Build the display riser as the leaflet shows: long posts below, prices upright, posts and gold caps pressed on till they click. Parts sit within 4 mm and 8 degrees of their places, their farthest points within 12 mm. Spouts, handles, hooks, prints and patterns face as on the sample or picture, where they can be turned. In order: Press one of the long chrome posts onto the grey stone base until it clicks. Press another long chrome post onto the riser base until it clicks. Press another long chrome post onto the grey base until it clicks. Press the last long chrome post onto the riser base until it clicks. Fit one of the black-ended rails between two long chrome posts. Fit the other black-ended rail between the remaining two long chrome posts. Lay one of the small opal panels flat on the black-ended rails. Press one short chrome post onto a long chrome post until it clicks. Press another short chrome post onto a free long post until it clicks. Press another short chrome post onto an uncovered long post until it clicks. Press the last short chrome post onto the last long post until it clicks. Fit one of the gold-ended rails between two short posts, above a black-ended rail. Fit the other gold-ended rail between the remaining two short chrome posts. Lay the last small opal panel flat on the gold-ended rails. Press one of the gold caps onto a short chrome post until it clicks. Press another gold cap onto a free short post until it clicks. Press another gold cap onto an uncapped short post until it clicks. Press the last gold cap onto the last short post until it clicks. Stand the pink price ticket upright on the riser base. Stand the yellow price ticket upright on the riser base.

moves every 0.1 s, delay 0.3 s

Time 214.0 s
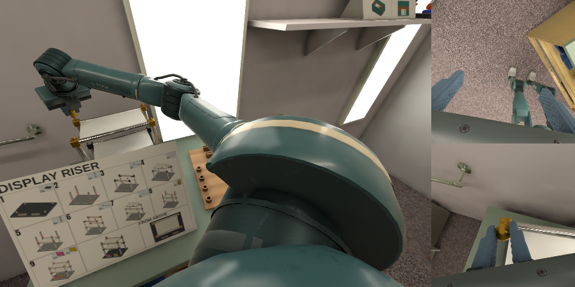C538 R380570383450576541562499578019e479544348 L380572197500600500543500590110e418527132 E436538

R500511500
R500510499
R500507500
hold
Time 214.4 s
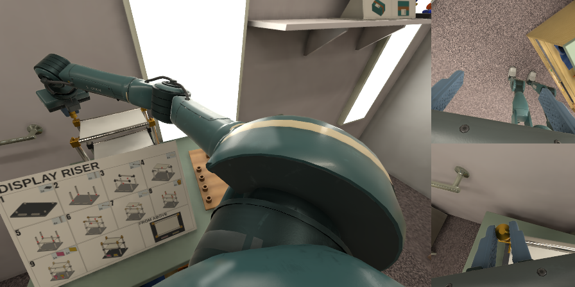C538 R377574385450575542562498578019e478545347 L380572197500600500543500590110e418527132 E436538

hold
R500504501
hold
hold
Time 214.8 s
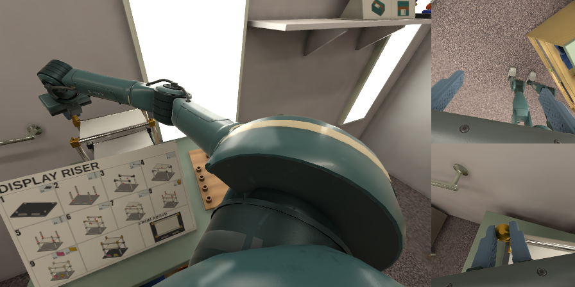C538 R377575385449575542562498579019e478546347 L380572197500600500543500590110e418527132 E436538

R500508500
R500511500
R500515501
R500518501
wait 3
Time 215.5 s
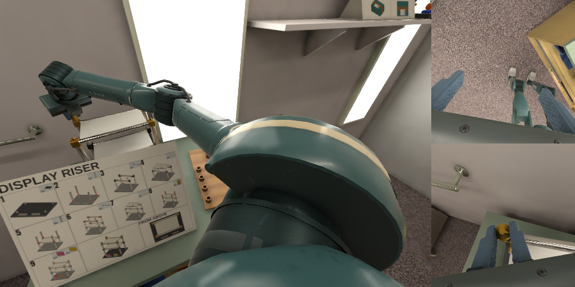C538 R377575386448574543562498578019e478547348 L380572197500600500543500590110e417527132 E436538

R501520501
R500522501
R500524501
R500525501
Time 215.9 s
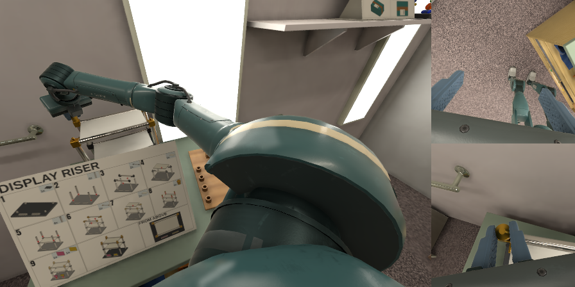C538 R377575386447573543562498579019e478547348 L380572197500600500543500590110e417527133 E436538

hold
hold
R500513501
R500503501
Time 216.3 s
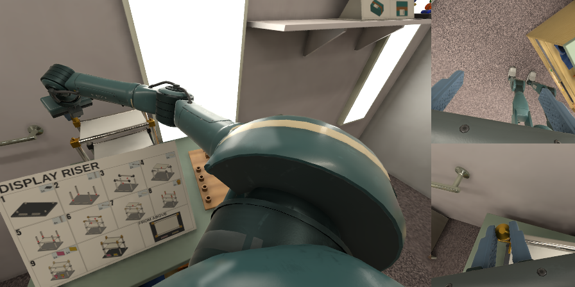C538 R376576386447572544562498578019e478547349 L380572197499600500543500590110e417527133 E436538

R500501501
R500501500499500498514
R501501500500500499500
hold
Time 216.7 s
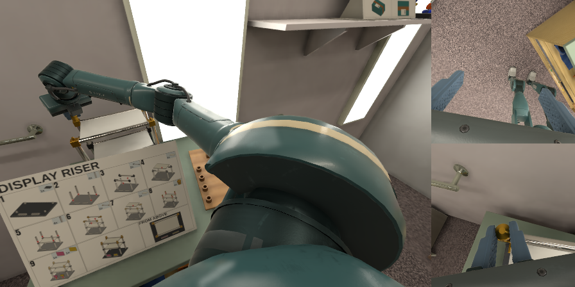C538 R377575385449575542562498578019e478546347 L380572197500600500543500590110e418527132 E436538

R500500500
hold
hold
R500494500
R500487500
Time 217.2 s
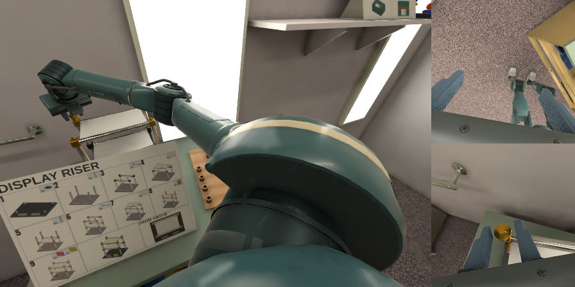C538 R377576385450576542562498578033e478546347 L380572197500600500543500590110e418527132 E436538

R501476500
R504469500
R515470501
R528479502499501499500
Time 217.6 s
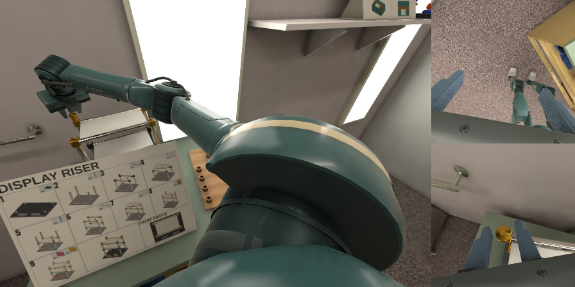C538 R377570385450575542562498578033e477543347 L380572197500600500543500590110e418527132 E436538

R543493503498501498500
R554505503497501498503
R560511504497502498500e557507524
R562513504497502497500
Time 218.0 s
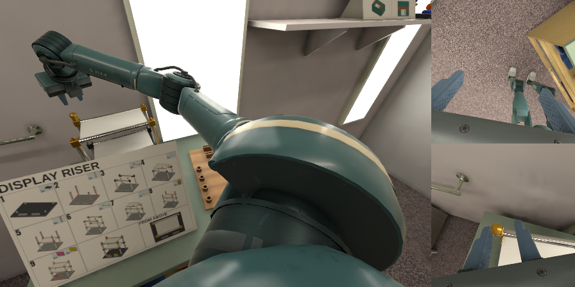C538 R392561386451577541563498578033e488541353 L380572197500600500543500590110e418527132 E436538

R562514503497501497500
R562514503497501497500
R562513503497502497500
R562513503497502497500
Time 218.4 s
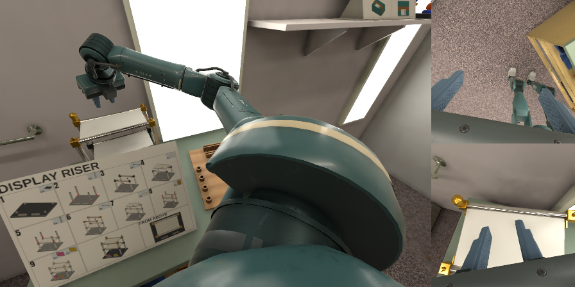C538 R416565388454579540564499576036e513544362 L380572197500600500543500590110e418527132 E436538

R562513503497501497500
R562513503497501498500
R562512503497502498500
R562512503497502497500
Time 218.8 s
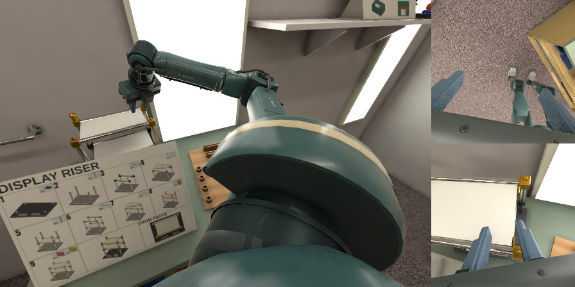C538 R443571389458582538566499575036e539544362 L380572197500600500543500590110e418527132 E436538

R562512503497501497500
R561512503497501498500e548489471
R561512503497502498500e544492468
R561512504497502497500e540491466
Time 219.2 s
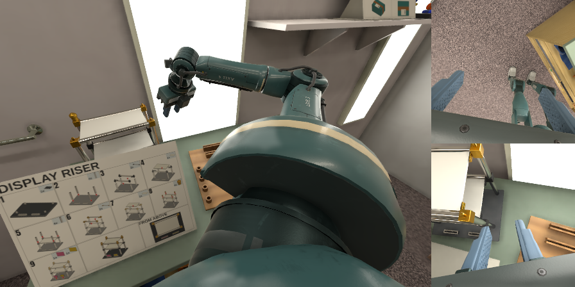C538 R473577391462586536568499573036e564538352 L380572197500600500543500590110e418527132 E436538

R562512504498501497500e536491464
R561512503498501498500e531494464
R561512503498502498500e527495464
R561512504497502497500e523497466
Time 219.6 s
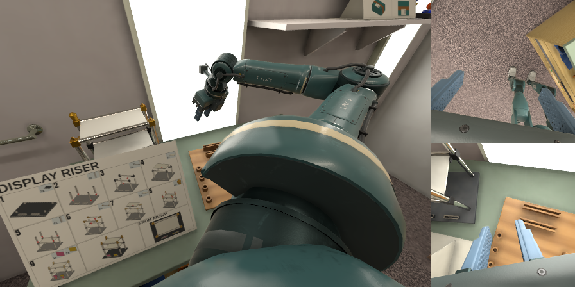C538 R497581393466588533569500572036e582534337 L380572197500600500543500590110e418527132 E436538

R561511504497502497500e519501469
R562511503498502497500e516504471
R562512503498501497500
R561512503498501498500
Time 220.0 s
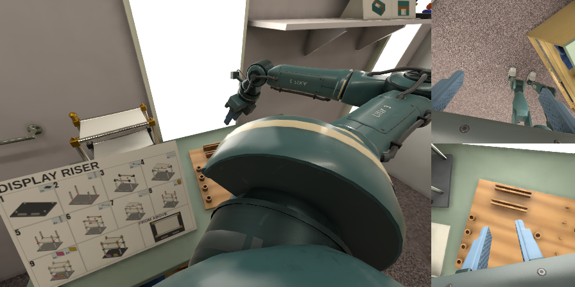C538 R524586394469590531571500570036e592533322 L380572197500600500543500590110e418527132 E436538

R561512504498502498500
R562512504497502497500e506508485
R561512503497501497500
R557514503498501497500
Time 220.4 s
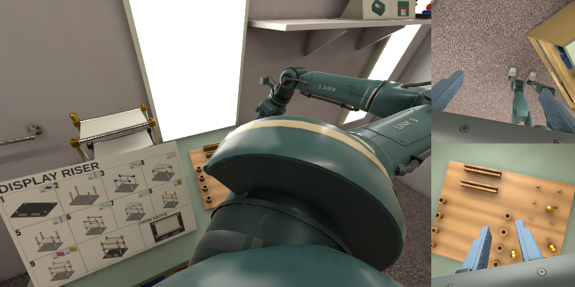C538 R551592396473592529573500568036e597535311 L380572197500600500543500590110e418527132 E436538

R548521502499502497500
R535531501499501498500
R520541501
R508548501e498523505
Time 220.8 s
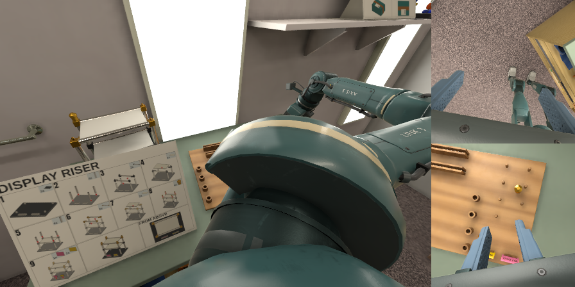C538 R576598397477594526574500567036e599539308 L380572197500600500543500590110e418527132 E436538

R502548501e497524506
R500542500e497519505
R500530499e497514505
R500517500
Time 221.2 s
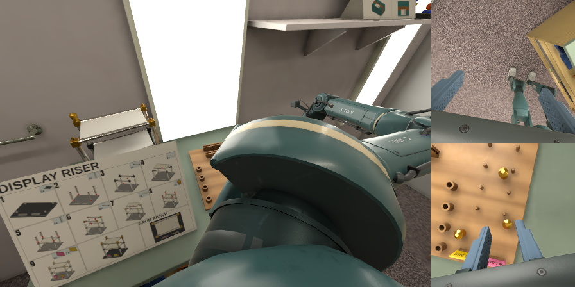C538 R581618397477594525574500567036e598548310 L380572197500600500543500590110e418527132 E436538

R500507500
R500502500
hold
hold
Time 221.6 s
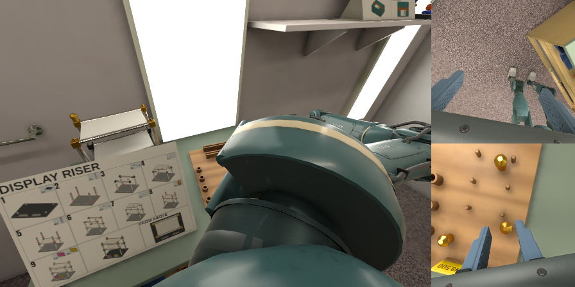C538 R581628397477594526574500567036e597553312 L380573197500600500543500590110e418527132 E436538

R500505500
R501512500
R501520500
R501523500
R501519500
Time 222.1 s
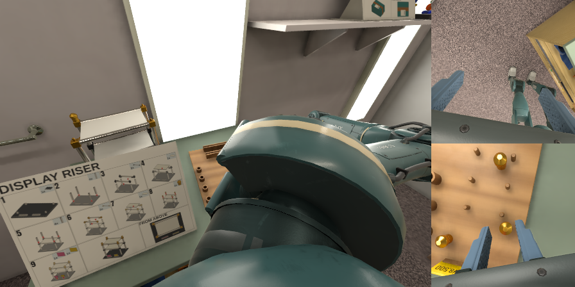C538 R581630397477594525574500567036e597554312 L380573197500600500543500590110e418527132 E436538

R500513500
R499507500
hold
hold
